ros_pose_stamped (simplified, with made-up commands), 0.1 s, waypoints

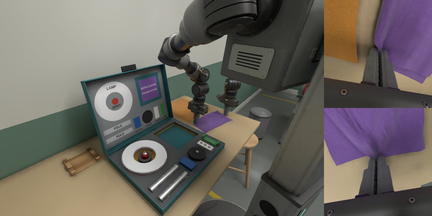R 393 -251 17, 0 -1 -100, 100 5 0, 2. L 406 -8 18, 0 0 -100, -96 -28 0, 2. Base. Camera -225 582 546, 77 -43 -47, -48 -88 2
right_pose: {position: {x: 0.3928, y: -0.2505, z: 0.0167}, orientation: {x: 0.688, y: 0.726, z: -0.001, w: 0.003}}
right_gripper: {position: 0.0017}
left_pose: {position: {x: 0.4064, y: -0.0077, z: 0.0175}, orientation: {x: -0.799, y: 0.602, z: 0.001, w: 0.001}}
left_gripper: {position: 0.0023}
base: {forward: 0.0000, left: 0.0000, turn_left: 0.000}

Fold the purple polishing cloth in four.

right_pose: {position: {x: 0.3959, y: -0.2427, z: 0.0561}, orientation: {x: 0.684, y: 0.730, z: 0.000, w: 0.001}}
right_gripper: {position: 0.0013}
left_pose: {position: {x: 0.4064, y: -0.0075, z: 0.0179}, orientation: {x: -0.799, y: 0.602, z: 0.001, w: 0.001}}
left_gripper: {position: 0.0030}
base: {forward: -0.0001, left: 0.0000, turn_left: 0.000}
